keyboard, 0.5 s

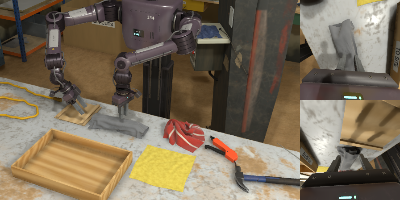R -302 1034 1572, 56 83 -6, 4 4 100, 59. L -96 1019 1507, 0 100 0, -61 0 -79, 24. Base. Camera 1114, 2 53 85, 100 -3 0

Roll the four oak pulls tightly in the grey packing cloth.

R> d11 r9 s11 q16 j9 x34 L> d18 s18 e16
